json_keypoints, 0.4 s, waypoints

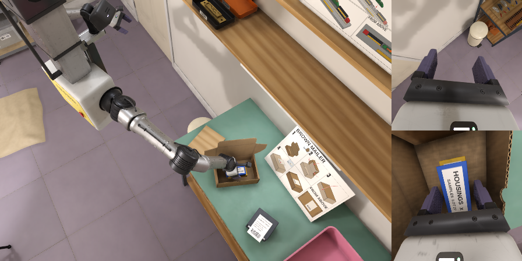R 304 -742 48, 31 -28 -91, -67 -74 0, 66. L 497 307 323, 47 -58 -67, -86 -47 -19, 76. Base. Camera -250 -980 1594, 34 33 -88, 67 -74 -2
{"right": {"points": [266.7, -708.4, 157.5, 333.1, -709.4, 48.7, 275.5, -773.6, 48.3]}, "left": {"points": [440.8, 376.1, 403.1, 455.4, 284.4, 313.3, 537.8, 329.2, 331.9]}, "base": [0.0, 0.0, 0.000]}

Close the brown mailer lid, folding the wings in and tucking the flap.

{"right": {"points": [247.1, -730.4, 273.4, 313.6, -719.1, 165.2, 258.7, -785.1, 158.8]}, "left": {"points": [440.8, 376.1, 403.2, 455.4, 284.4, 313.4, 537.8, 329.2, 332.0]}, "base": [-0.1, -0.2, 0.000]}
